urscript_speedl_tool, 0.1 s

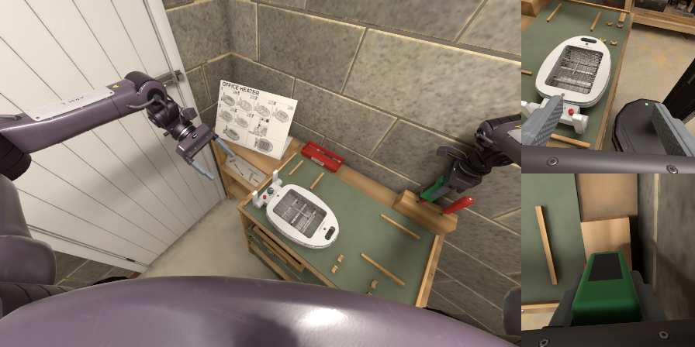R 640 572 337, -1 100 1, 65 0 76, 42. L -121 430 343, 71 57 -41, -50 0 -87, 91. Base. Head 5 54. Camera 740, 0 81 58, 100 0 0

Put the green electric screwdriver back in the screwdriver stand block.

speedl(in_tool([-0.004, 0.004, 0.003, 0.00, 0.00, 0.00]), a=5) # right
rq_move(112) # right
speedl(in_tool([0.000, 0.000, 0.000, 0.00, 0.00, 0.00]), a=5) # left
rq_move(44) # left
set_base([0.000, 0.000, 0.00])
set_head([0.00, 0.00])
